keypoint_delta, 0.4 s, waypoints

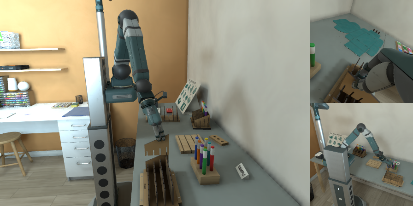R 20 343 732, 27 96 2, 5 1 -100, 0, tips 16 38 125, 21 51 126, 4 52 124. Base. Camera 534, -1 26 97, 100 2 0

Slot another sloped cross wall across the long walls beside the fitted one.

R501548499500501500500501500t505520493i499493497m500494497 B500500500
